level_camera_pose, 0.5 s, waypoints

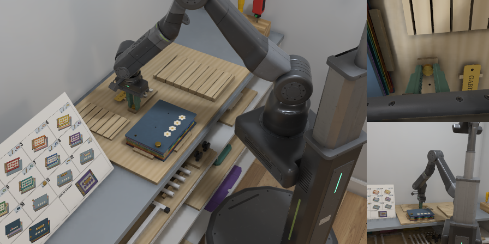R -184 1124 1255, 0 100 0, -85 0 52, 19. Base. Camera 1961, 0 69 72, 100 1 0
R454781564500600500415500552019 B500500500

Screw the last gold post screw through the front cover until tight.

R455770559501600500401501516014
